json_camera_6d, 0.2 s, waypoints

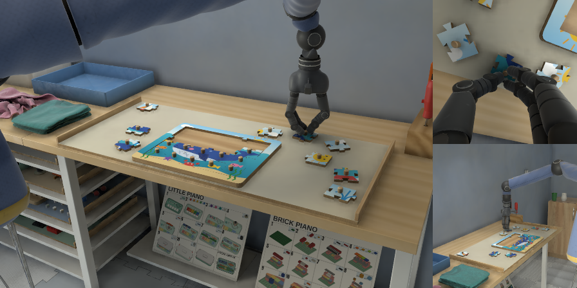R 264 -50 1316, 4 90 43, -96 -8 25, 1, tips 0 -13 177, 15 13 179, -15 8 177. Camera 570, -4 -90 -43
{"arm": {"position": [0.264, -0.050, 1.316], "rotation": [-0.260, 0.422, -0.868, -0.965, -0.079, 0.251], "gripper": 0.001, "thumb": [0.000, -0.013, 0.177], "index": [0.015, 0.013, 0.179], "middle": [-0.015, 0.008, 0.177]}}

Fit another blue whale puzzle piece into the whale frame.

{"arm": {"position": [0.260, -0.070, 1.306], "rotation": [-0.259, 0.423, -0.868, -0.965, -0.078, 0.249], "gripper": 0.000, "thumb": [0.000, -0.008, 0.175], "index": [0.015, 0.008, 0.177], "middle": [-0.015, 0.008, 0.176]}}
